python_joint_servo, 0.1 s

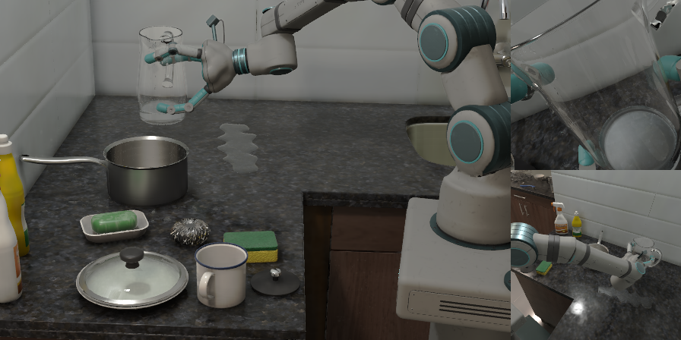R joints 44 35 16 69 101 49 23, 748 -394 180, 97 10 -21, -10 -62 -78, 125, tips 0 -61 178, 68 39 179, -73 27 178. Camera 135 1433 763, 19 -90 -39, -98 -21 2
arm.servo_j([0.770, 0.608, 0.283, 1.209, 1.754, 0.864, 0.396])
arm.gripper.move(0.125)
arm.move_thumb(0.000, -0.061, 0.178)
arm.move_index(0.068, 0.039, 0.179)
arm.move_middle(-0.073, 0.027, 0.178)

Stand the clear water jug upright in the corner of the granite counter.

arm.servo_j([0.795, 0.729, 0.262, 1.096, 1.737, 0.881, 0.429])
arm.gripper.move(0.110)
arm.move_thumb(0.000, -0.053, 0.177)
arm.move_index(0.036, 0.020, 0.175)
arm.move_middle(-0.035, 0.020, 0.175)
